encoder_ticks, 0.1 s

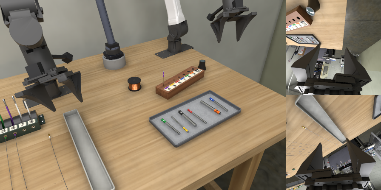R joints -8 -20 124 48 85 25, 322 -302 967, 47 2 -88, 45 85 26, 75. L joints -16 -17 120 51 68 -34, 328 332 978, 50 -25 -83, 40 91 -4, 75. Camera 832 -387 1309, -69 44 -57, 56 82 -5
1962,1822,3462,2592,3018,2328,75,1867,1849,3419,2624,2816,1666,75

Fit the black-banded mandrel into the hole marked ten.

1959,1816,3469,2584,3019,2325,75,1867,1849,3419,2624,2816,1666,75
